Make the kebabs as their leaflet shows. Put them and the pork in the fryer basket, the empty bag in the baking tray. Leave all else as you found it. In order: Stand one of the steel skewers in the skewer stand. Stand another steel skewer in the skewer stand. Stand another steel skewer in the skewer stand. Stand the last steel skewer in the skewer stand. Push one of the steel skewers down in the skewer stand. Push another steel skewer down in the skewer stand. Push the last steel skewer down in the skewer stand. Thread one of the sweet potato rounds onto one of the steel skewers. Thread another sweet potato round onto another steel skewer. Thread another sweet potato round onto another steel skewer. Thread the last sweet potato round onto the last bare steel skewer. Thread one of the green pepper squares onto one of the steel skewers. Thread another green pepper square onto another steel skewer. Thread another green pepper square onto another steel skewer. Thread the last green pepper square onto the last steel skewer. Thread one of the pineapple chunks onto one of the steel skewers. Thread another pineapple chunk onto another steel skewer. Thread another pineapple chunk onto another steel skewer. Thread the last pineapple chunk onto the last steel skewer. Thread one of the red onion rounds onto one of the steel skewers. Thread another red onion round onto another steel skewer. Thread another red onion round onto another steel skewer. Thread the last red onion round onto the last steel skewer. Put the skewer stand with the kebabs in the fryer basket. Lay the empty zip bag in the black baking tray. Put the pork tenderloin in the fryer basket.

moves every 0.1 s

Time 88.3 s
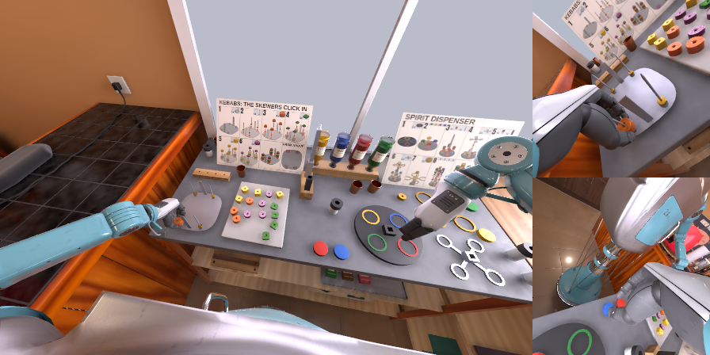C549 R591605296500600500411500454010t515529624i516565625m506544574e628568244 L423646327500600500485500401020t514474624i521438625m504439625e376572250 E509549

L500501500t500496500i500502500m500501500
Lt501500500i500499500m500499500
L500502500t501501500i500498500m500499500
L500500500t501501500i500498500m500498500
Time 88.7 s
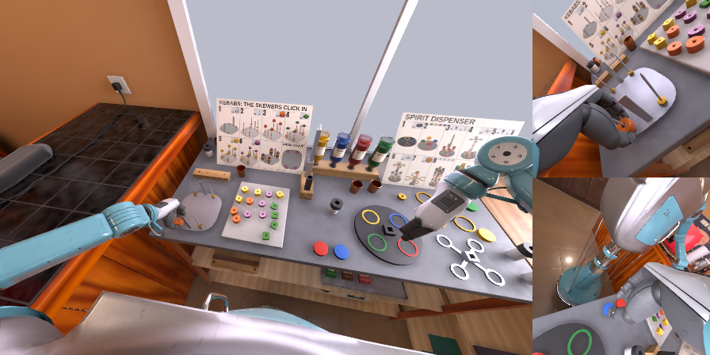C549 R591605296500600500411500454010t515529624i516565625m506544574e628568244 L423647327500600500485500401024t515476625i521436626m504438625e376572250 E509549

L500487500t500502500i500497500m500497500
L500473500t500505500i500493500m500492500
L500462500t500509499i500488499m500487500
L500457500t500509499i500488499m500487500
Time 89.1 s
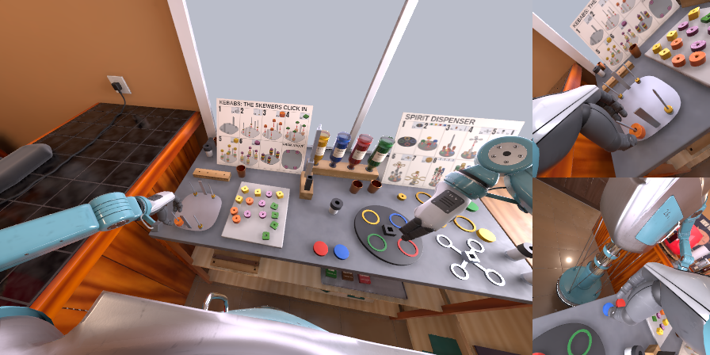C549 R591605296500600500411500454010t515529624i516565625m506544574e628568244 L422634327500600500485500401040t515482624i521427625m504428625e372565251 E509549

L501463501t500505500i500492500m500491500
L503474501500501500500
L507484502500504500500
L513491503500507500500
